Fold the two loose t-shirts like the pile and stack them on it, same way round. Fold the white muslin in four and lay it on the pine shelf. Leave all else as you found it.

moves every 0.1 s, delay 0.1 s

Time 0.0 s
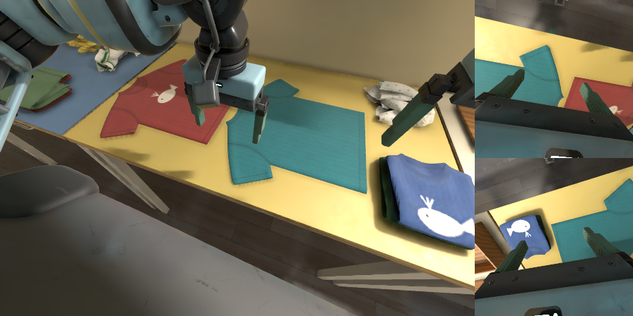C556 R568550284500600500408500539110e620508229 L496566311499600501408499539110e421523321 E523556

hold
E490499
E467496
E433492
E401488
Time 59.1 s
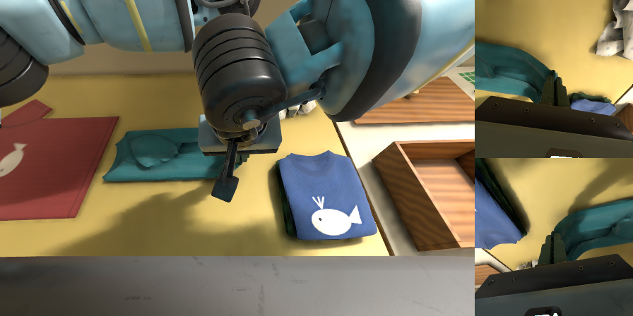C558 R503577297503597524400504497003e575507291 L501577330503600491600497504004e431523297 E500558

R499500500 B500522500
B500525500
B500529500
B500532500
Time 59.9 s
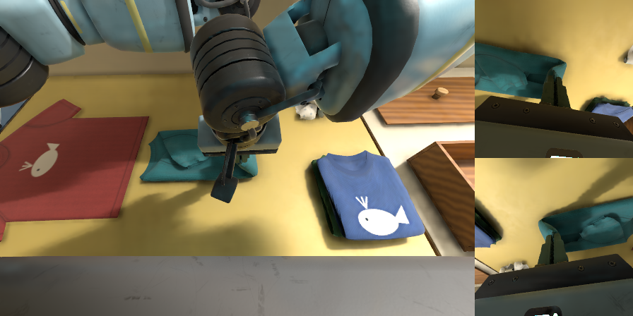C558 R503577297504597524400505497003e574507291 L501577330504600491600497504004e430523297 E500558

B500536499
B500535500
B500533500
B500530500
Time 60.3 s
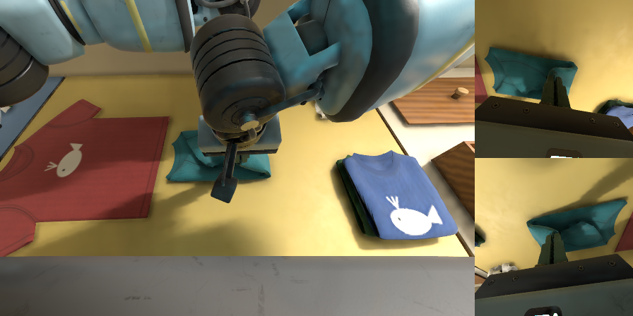C558 R503577297504597524400505497003e576507291 L501577330504600491600497504004e432523297 E500558

B500527500
B500523500
B500519500
B500514500
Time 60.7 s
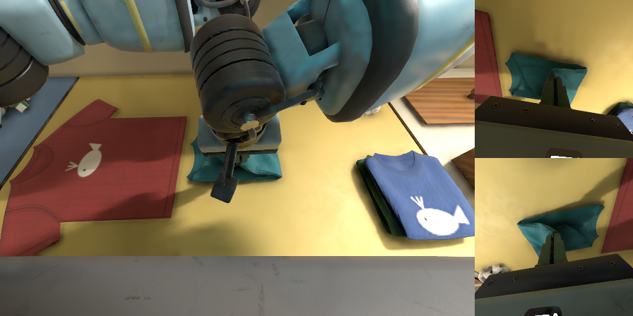C558 R503577297504597524400505497003e575507291 L501577330504600491600497504004e431523297 E500558

B500509500
hold
hold
hold
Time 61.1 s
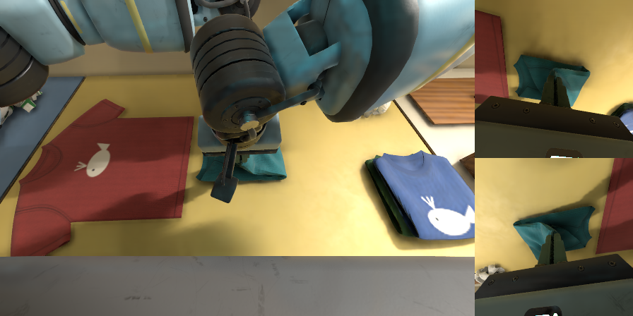C558 R503577297504597524400505497003e576507291 L501577330504600491600497504004e432523297 E500558

hold
hold
hold
hold
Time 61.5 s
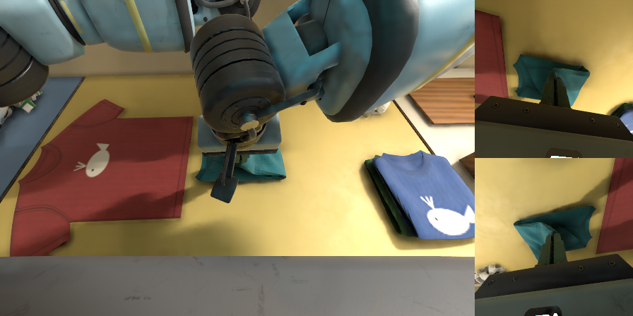C558 R503577297504597524400505497003e576507291 L501577330504600491600497504004e432523297 E500558

R497502500500500499500 L497502500500500499500
R493503500500500498500 L493503499500500498500
R490505500499501497500 L490505499500500496500
R488506499499501496500 L489506499500500495500
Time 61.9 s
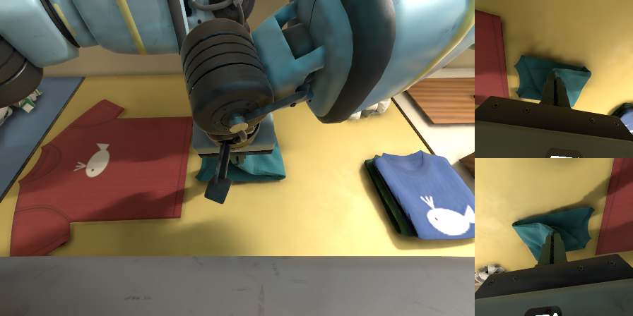C558 R501578297506597524400506497003e574507292 L499578330506599492600495504004e430523297 E500558

R486507499499500495500 L487508499500500495500
R486508499500500495500 L486509498500500495500
R486511500500501495500 L487511498500499494500
R487513500499501494500 L488513499500499494500
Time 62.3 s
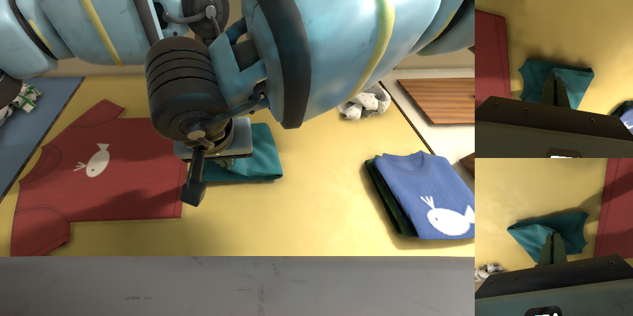C558 R495581297513596523401514498003e564509293 L493582329513599492599487504004e421526296 E500558

R489514499499501494500 L489514499500500494500
R490514499499500495500 L491514499500500495500
R492514500499500496500 L494514499500500495500
R494513500499501496500 L495513500500500496500
